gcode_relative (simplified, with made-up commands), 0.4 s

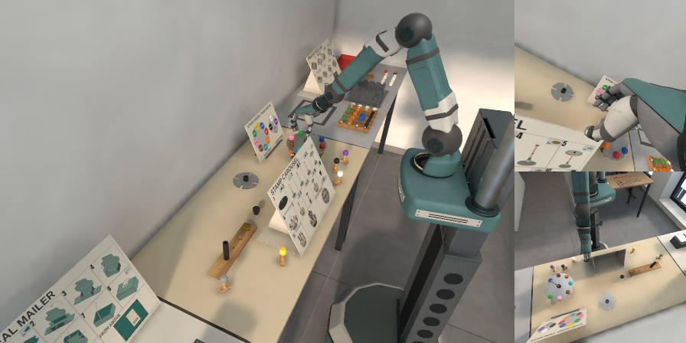R 529 -227 317, 4 3 -100, 86 -52 2, 44, tips 15 17 124, 24 76 125, 6 76 126. Base. Camera 366 1128 1139, 20 -77 -61, -97 -26 1

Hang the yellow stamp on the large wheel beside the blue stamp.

G91 G1 X-28.0 Y116.0 Z-6.7 A1.2 B-0.8 C10.7 S44.4
